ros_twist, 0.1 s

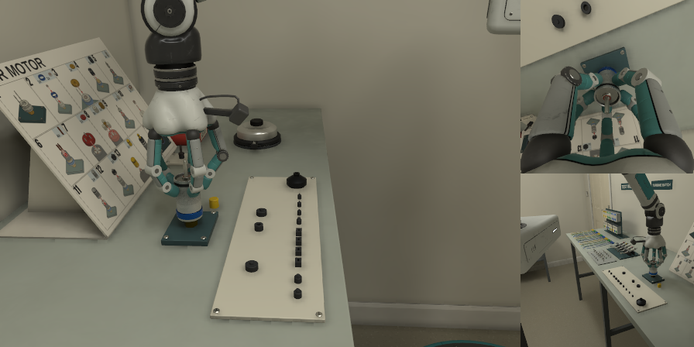R 548 379 934, 0 0 -100, 79 61 0, 33, tips 0 -25 146, 24 -7 146, 14 20 146, -15 19 146, -23 -8 145. Camera 161 889 1212, 42 -82 -39, -90 -44 -3

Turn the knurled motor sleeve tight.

twist: {linear: {x: 0.000, y: 0.000, z: 0.000}, angular: {x: -0.01, y: 0.01, z: -0.09}}
gripper: {position: 0.018}
thumb: {thumb_x: 0.000, thumb_y: 0.000, thumb_z: 0.000}
index: {index_x: 0.000, index_y: 0.000, index_z: 0.000}
middle: {middle_x: 0.000, middle_y: 0.000, middle_z: 0.000}
ring: {ring_x: 0.000, ring_y: 0.000, ring_z: 0.000}
little: {little_x: 0.000, little_y: 0.000, little_z: 0.000}
